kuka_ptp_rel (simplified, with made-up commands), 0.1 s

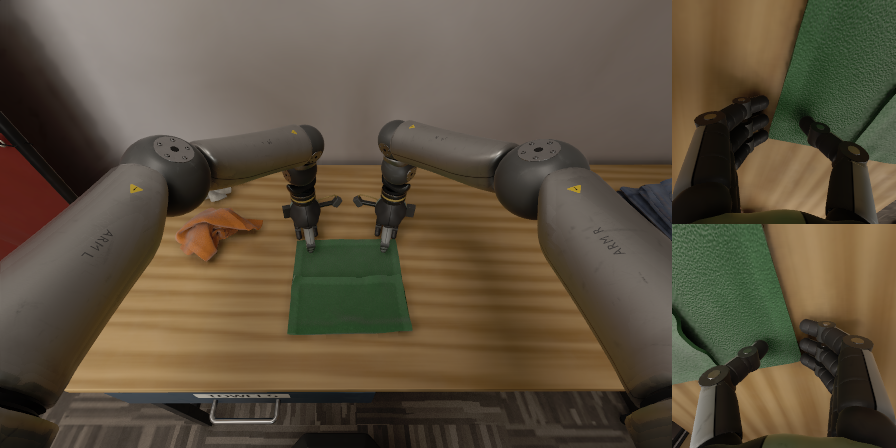R joints 86 8 -115 46 -72 18 143, 640 -134 800, -9 2 -100, 97 -21 -9, 36, tips 0 -28 145, 23 26 147, 0 26 146, -23 27 147. L joints 88 0 -121 44 -67 24 152, 639 76 799, -8 -2 -100, -97 -23 8, 35, tips 0 27 145, 23 -26 146, 0 -25 146, -23 -26 146. Torso joints 723. Base. Head 0 49. Camera 134 0 1446, 66 0 -75, 0 -100 0

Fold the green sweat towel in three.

R: PTP_REL {A1 -0.17, A2 -0.25, A3 -0.15, A4 -0.52, A5 0.09, A6 0.16, A7 -0.19}
R: GRIP(36.9)
L: PTP_REL {A1 -0.01, A2 -0.03, A3 -0.03, A4 -0.07, A5 0.00, A6 0.05, A7 -0.03}
L: GRIP(37.3)
L: SET_middle({middle_x 0.0, middle_y -1.3, middle_z 0.7})
